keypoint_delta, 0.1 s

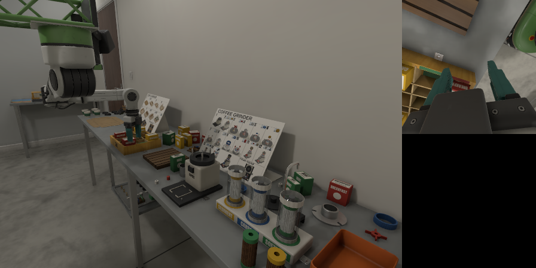R -358 365 1101, 0 100 0, -32 0 -95, 64. Base. Camera 483, 0 30 95, 100 -1 0

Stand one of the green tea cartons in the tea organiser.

R539501452468499504532499495 B500500500
